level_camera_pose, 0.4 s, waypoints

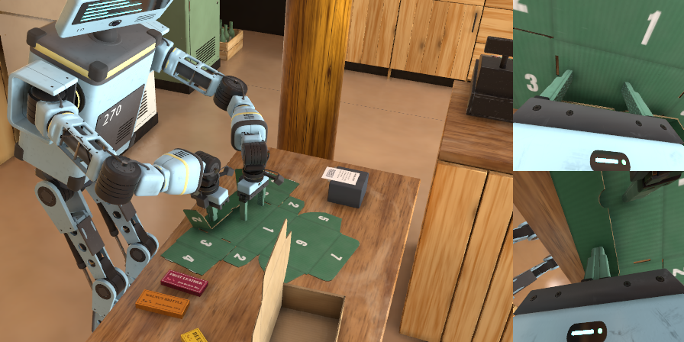R -96 1115 1509, 10 98 15, 84 0 -54, 0. L 27 1133 1579, 1 100 0, -54 0 -84, 90. Base. Camera 1148, 2 53 85, 100 -4 0
R476779627510598515584500446000 L507783645501600500446500416090 B500500500

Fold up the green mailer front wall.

R470773630510598515584500446000 L506785645500600500445500416090
